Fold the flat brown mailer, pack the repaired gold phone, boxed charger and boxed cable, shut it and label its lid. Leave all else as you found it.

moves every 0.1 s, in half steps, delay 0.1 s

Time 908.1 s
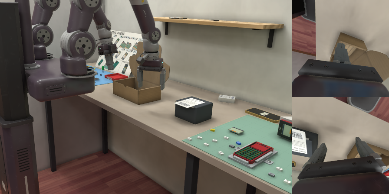C517 R508583549502600504403501525092e475467529 L448579631515598485563502578000e409467610

R516496431492466502500 L396492554510488514500
R511498458494480500500 L396490554510490512500
R505498478496490500500 L394490554510490512500
L394492554510488514500
L400490550510488514500
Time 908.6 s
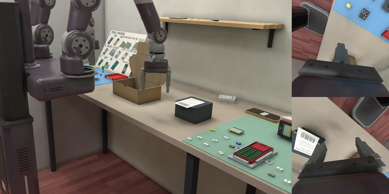C517 R511582539499600501400499507092e476467524 L420577645507600495554501584000e396463612

L410490545508490514500
L431492534506492510500
L457496522506494506500
L478498509504498504500
hold
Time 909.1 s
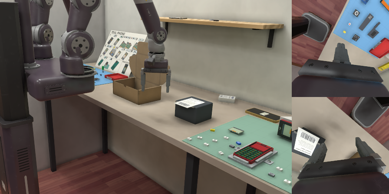C517 R511583539500600500400500507092e476467524 L405575653501600500549500587000e390462613

hold
hold
hold
hold
B504495502
B511486506
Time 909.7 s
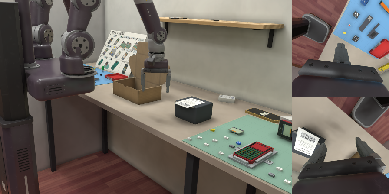C517 R511583539500600500400500507092e477467524 L405575653500600500549500587000e391462613

B518476510
B525467513
B531460516
B535455519
B538451520
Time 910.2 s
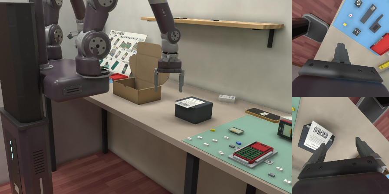C517 R531583540500600500400500503092e501467524 L420575648500600500545500589000e410462608

B539450521
B539451521
B536454519
B532458517
B527464515
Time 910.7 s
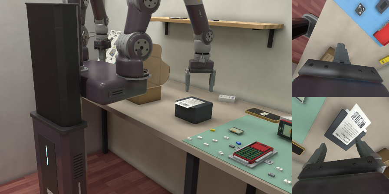C517 R564583544499600500400499495092e533467526 L444575644500600500538500592000e436462602

B522472512
B514482507
B506492503
hold
hold
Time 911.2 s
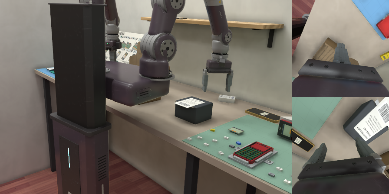C517 R577583547499600500400499492092e544467527 L454575642500600500535500594000e445462601

hold
hold
L504498500
hold
hold
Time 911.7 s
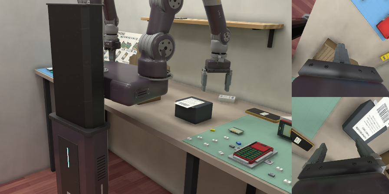C517 R576583547499600500400499492092e544467527 L454575643500600500535500594000e445462601

hold
R514504498500496500500
R534512499500490500500
R564524500500482500500
R588532499500474498500
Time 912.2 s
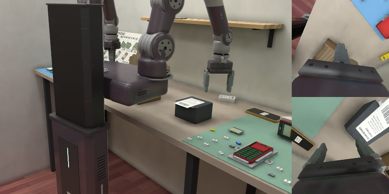C517 R581585547499600500401499486092e550471528 L453575642500600500535500594000e445462601

R602538498500470498500
R606540498500470498500
R608540498500470498500
R608538498500470498500
R604538498500470496500
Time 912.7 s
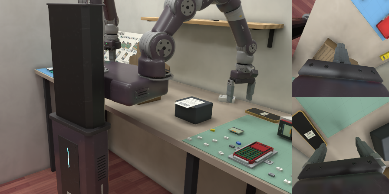C517 R609595547498600500409498460092e569488530 L454575642500600500535500594000e445462601

R596534499502472496500
R572526499502478496500
R544516500500486496500
R520506501
R506498500
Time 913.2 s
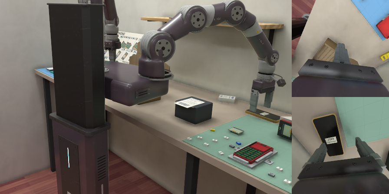C517 R629603547499600500418499442092e578502530 L454575642500600500535500594000e445462601

hold
R498498498500500500500
hold
R498498500
hold
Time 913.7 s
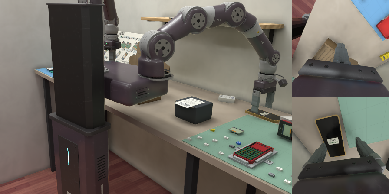C517 R630603547500600500418500442092e578502530 L454575642500600500535500594000e445462601

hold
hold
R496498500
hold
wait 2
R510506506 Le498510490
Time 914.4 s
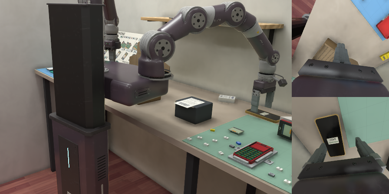C517 R629603547500600500418500442092e578502530 L454575642500600500535500594000e445462601

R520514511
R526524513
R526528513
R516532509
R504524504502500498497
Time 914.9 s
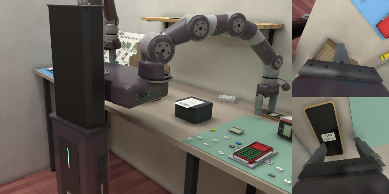C517 R636609550500600500418500442092e582514532 L454575642500600500535500594000e445463600

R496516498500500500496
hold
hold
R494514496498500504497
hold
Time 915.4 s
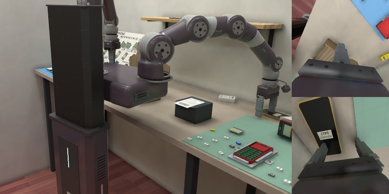C517 R636610551502600501418502442085e582514531 L453575642500600500535500594000e445463600

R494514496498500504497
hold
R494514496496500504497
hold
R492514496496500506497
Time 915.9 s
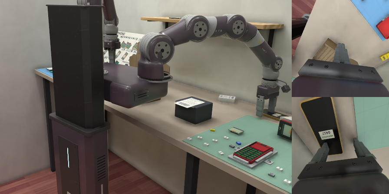C517 R636610551502600501418503442079e581514532 L453575642500600500535500594000e445463600

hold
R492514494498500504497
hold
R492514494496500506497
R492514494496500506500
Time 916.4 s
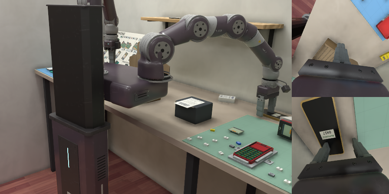C517 R636610551502600501418502442070e582514531 L453575642500600500535500594000e445463600

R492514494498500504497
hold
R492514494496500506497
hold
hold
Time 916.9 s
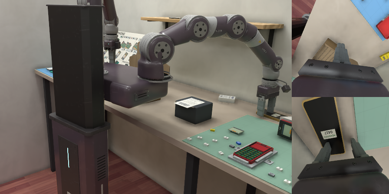C517 R636610551502600501418502442065e582514531 L453575642500600500535500594000e445463600

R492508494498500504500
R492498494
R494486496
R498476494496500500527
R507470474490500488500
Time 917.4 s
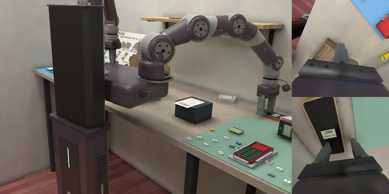C517 R636607550501600500418501442083e581511531 L454575642500600500535500594000e445463599

R514472455483500481500
R515480459485500481500
R509488474490500486500
R504492488
hold
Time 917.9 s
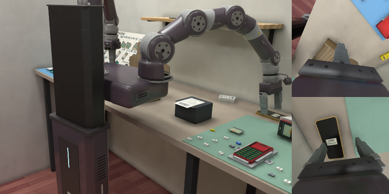C517 R639603542514598489419505442092e578505530 L454575642500600500535500594000e445463600

hold
hold
R510504508498502500500
R523510519
R531520527500502500500
R533528525
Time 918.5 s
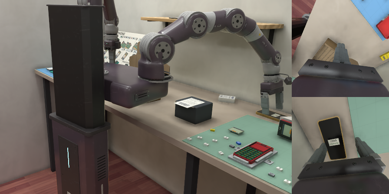C517 R643605545513598488418504443092e581512533 L454575642500600500535500594000e445463600

R522530513
R510524502500500498497
R502512498502500498496
hold
R498500498500500500497
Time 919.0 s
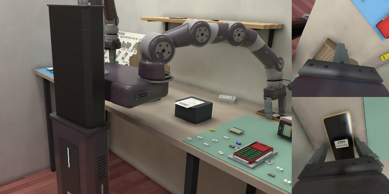C517 R647611548514598489418505443088e583520533 L454575642500600500535500594000e445463599

R498500498
R498500498500500498497
hold
R498500500500500500497
hold
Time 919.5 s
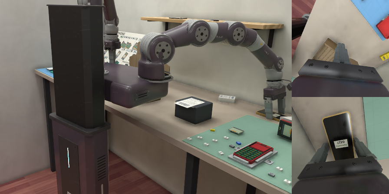C517 R647611548514598488418505443079e583520534 L454575642500600500535500594000e445463600

R500500500500500500497
hold
R500498498500500498497
hold
hold
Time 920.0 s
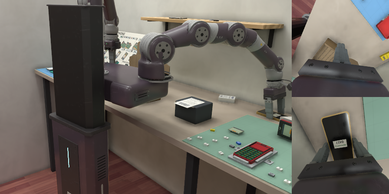C517 R647611548514598488418505443074e583520534 L454575642500600500535500594000e445463600

hold
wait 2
R494484500
R482470499
R446458500
R406458499500498500500
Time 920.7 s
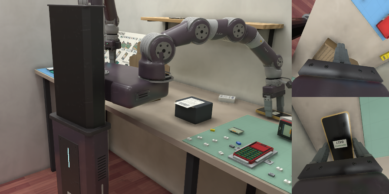C517 R642607547514598488418505443074e580511534 L454575642500600500535500594000e445463599

R384456500
R376458500500498500500
R376458502
R376458502500498502500
R376460506
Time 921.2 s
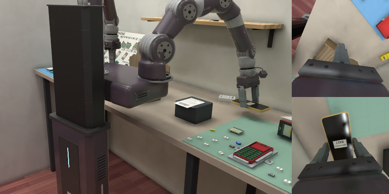C517 R609596548515598489419506442074e562486534 L454575642500600500535500594000e445463600

R376460508
R376460512500498502500
R374462516
R375464520
R377466522500498504500
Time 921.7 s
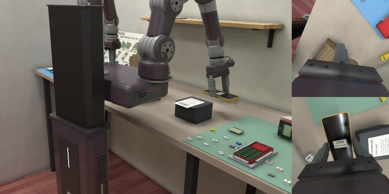C517 R576586552516598489420507441074e539471533 L454575642500600500535500594000e445463600

R377468528
R377472534500498502500
R377476538
R377478542
R382484550500498504500
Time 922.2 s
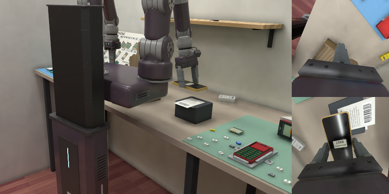C517 R543580562516598489421507439074e520465532 L453575643500600500535500594000e445463600

R384488556
R386494564500498504500
R390500570
R395506576500498502500
R401510582
